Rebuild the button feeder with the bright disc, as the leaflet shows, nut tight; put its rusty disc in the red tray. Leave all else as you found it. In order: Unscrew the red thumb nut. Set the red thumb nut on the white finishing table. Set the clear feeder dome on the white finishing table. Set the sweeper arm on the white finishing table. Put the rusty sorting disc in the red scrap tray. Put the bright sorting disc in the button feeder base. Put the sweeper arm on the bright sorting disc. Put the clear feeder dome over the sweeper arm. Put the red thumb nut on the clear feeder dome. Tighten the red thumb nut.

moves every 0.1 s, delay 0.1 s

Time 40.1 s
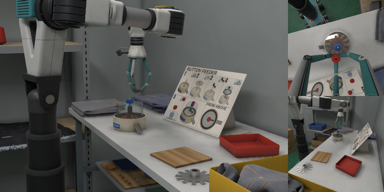C510 R501571696500600500543500590026t500481699i518509699m484510699e525496610

R561511496500525499500
R553521496500525499500
R543532497500526499500t500508498m506492497
R533542498500526499500
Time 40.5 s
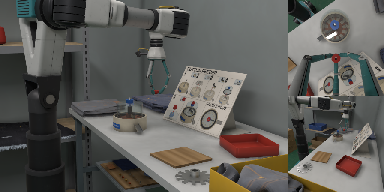C510 R519575695499600500565501576026t500481699i518509699m484510699e527499606

R522552498500526499500
R512561499500525499500
R505566499500524499500
R500565500501522499500
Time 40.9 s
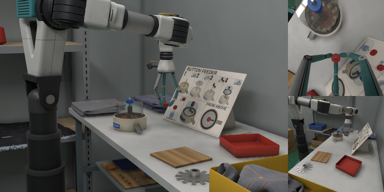C510 R527596694499600499586501551026t500480700i517509699m483509699e524508607

R499555500501518499500t500509498i493495497m507492497
R498542499501513499500t500510498i491494497m508491497
R498527499t500505499i496497499m504496499
R499515500t500500499i501500501m500501500
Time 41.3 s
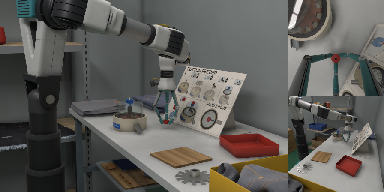C510 R527612694500600500593500536026t500480700i517510699m483509699e521516608

R499507500t500499500m500501500
Rt500498500i502501500m499501500
R498500500500500500500t500498500i502501500m498501500
Rt500497500i503501500m497501500
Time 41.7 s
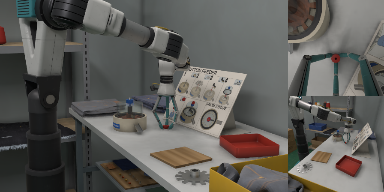C510 R527614694500600500594500535030t500478700i519511699m482510700e520517608

Rt500491500i508504500m492504500
R499499500i509505500m491505500
Rt500493500i509505500m492505500
R499498500i506504500m494504500
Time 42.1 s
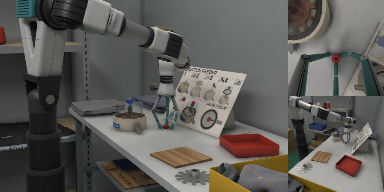C510 R527614694500600500594500535048t500470700i526515699m474515699e520517608

R499493500t500500499i504503500
R499484500500501500500t500501500i500501500m499500500
R499468500500504500500t500505499i494497499m506497499
R499454500500508500500t500501500i498499500m502499500
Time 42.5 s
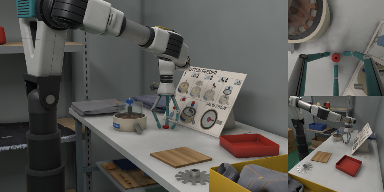C510 R527610694500600500594500534050t500470699i528517699m472516699e521515608

R499442500500514500500t500502500i498499500m502499500
R497437500500519500500t500498501i500500501
R494436501499522500500e508475497
R488441501499523500500
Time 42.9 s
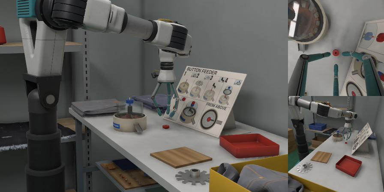C510 R527593694500600500598500519047t500471700i526516699m474515699e526506605

R481449501499523500500
R473458502500524500500
R463468502500524500500
R454478503499524500500
